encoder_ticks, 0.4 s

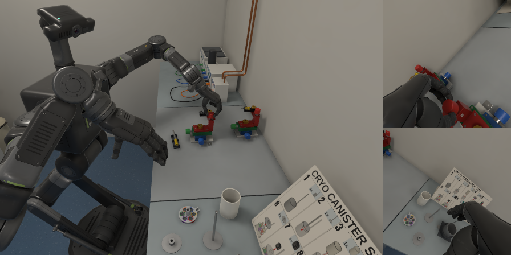R joints 91 67 -40 116 -90 105 -145, 382 -307 357, 0 0 -100, 98 20 0, 96, tips 15 -12 123, 21 106 124, 4 106 125, -13 107 122, -28 104 102. L joints 115 60 -116 111 66 -57 60, 515 274 145, 1 0 -100, -100 0 -1, 19, tips 15 -29 124, 23 -64 125, 6 -63 125, -10 -43 56, -22 -42 51. Torso joints 296. Base. Camera 578 -716 746, -13 81 -57, 99 17 2
3088,2810,1598,3373,1019,3242,394,96,15,-12,123,21,106,124,4,106,125,-13,107,122,-28,104,102,3355,2725,727,3308,2795,1394,2734,19,15,-29,124,23,-64,125,6,-63,125,-10,-43,56,-22,-42,51,296,0,0,2048

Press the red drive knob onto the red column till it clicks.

3088,2809,1597,3372,1019,3242,393,96,15,-12,123,21,106,124,4,106,125,-13,107,122,-28,104,102,3335,2728,724,3307,2774,1411,2746,4,19,-66,107,20,-44,118,6,-44,116,-10,-44,56,-21,-41,52,296,0,0,2048
